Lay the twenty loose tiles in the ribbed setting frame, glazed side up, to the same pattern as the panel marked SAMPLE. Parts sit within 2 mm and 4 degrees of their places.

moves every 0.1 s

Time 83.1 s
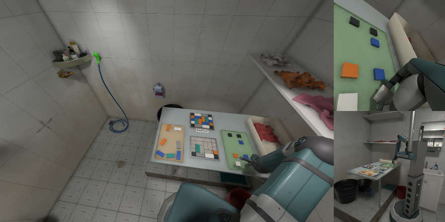C548 R647717321504600496574500567017t515524624i515568625m506544567e608579287

R453491515498491503500
R450495515498490503500
R450497516498490503500
R450497517498490504500
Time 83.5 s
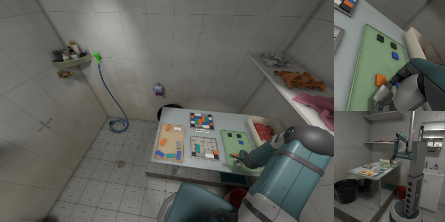C548 R626714327501600494564504577017t515524624i515568625m506544567e599574294

R449498517497489504500t501505500i501494499
R448499517497489503500t501506499
R448499517498488503500m500500499
R448499517497488503500
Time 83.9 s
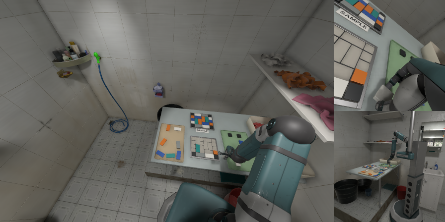C548 R605714334498599490550510586017t516524624i516568626m506544567e587571301

R448501517497488503500t500506499i500493498
R448502517497487502500
R447502517497487502500
R447502517497487502500
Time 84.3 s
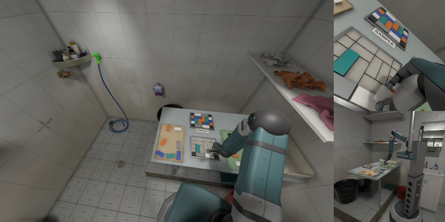C548 R584714341497599484532516593017t516524624i515567625m506544566e574571307

R447503517497488502500
R448504516497488502500
R451506515497488502500
R455507514497490501500
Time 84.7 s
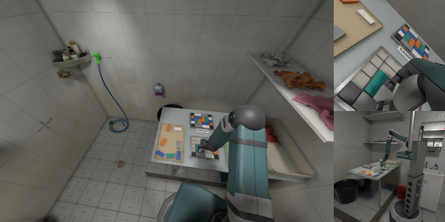C548 R563716348499598479514521597017t516524624i515567625m506544566e560572312

R465508511498492501500
R476508507499495501500
R487505503t501505499i501495499
R495501501500499500500i501496499
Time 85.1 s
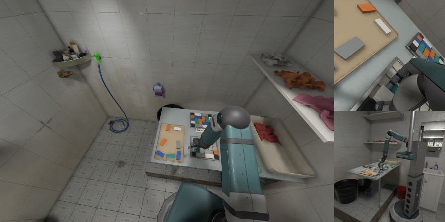C548 R552719351499597477506523597017t516524624i515567625m506544566e553575314

Rm500500501
Rt500505499
R499501500m500500502
R498503501501498499500
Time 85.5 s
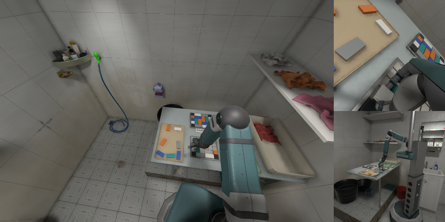C548 R552719351500597477505523597017t516524624i515568625m506544567e553576315

R498506503501496499500
R499508502501497499500
R500508501
R500506500
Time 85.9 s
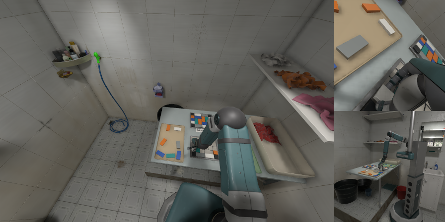C548 R551723352502598478502522598017t516524624i515568625m506544568e552578316

R500505499
R499502501
R498500502
R498500502
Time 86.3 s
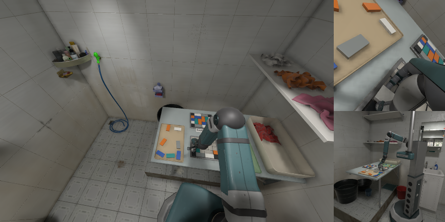C548 R551723352502598478502522598018t515523624i515568625m506544568e552580317

Rt500503500i500497500
R499500501t500501500i500499500
Rt500499500i500501500
Rt500498500i500504500
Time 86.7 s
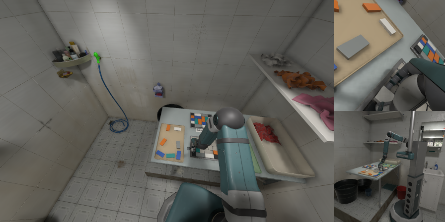C548 R551723352502598478502522598020t515521625i515568625m506544568e552580317

Rt501498500
hold
Ri500502500m500500502
hold
Ri500502500m500500502
Ri500501500m500500502
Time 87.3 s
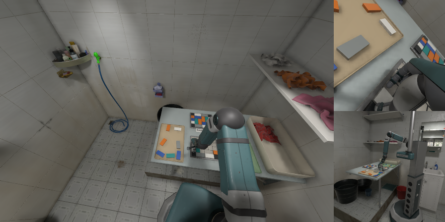C548 R551724352502598478502522598024t516520625i515573625m506544570e552580317

Rm500500502
Rm500500502
Rm500500502
R500499500t500498500i500503500m500500502
R500494500i500504500
R502489500t500498500m500500501
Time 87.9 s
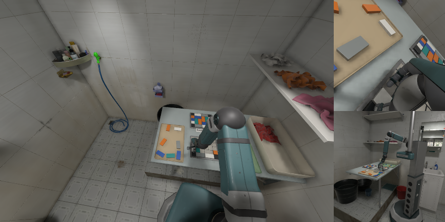C548 R551723352502598478502522598026t515519625i515575625m506544573e552579316

R510488501500501499500i500501500m500500501
R521489502501502499500
R534491505502503498500
R545493506503504497500
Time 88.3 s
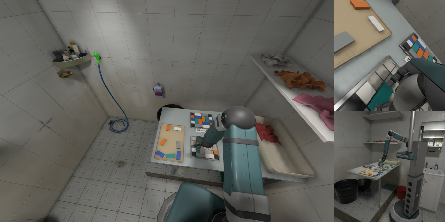C548 R562717354504598480506520598027t515518625i515576625m506544574e557575314

R551494506503504496500
R553495507503504496500
R554496507503504495500
R554498506503504495500
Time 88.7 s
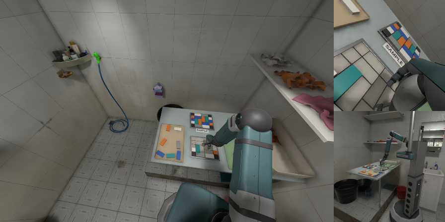C548 R584716357509598484513515598027t515518625i515576625m506544574e569575311

R554498506503503495500
R554499506503503494500
R554499506503502494500
R554500506502502494500
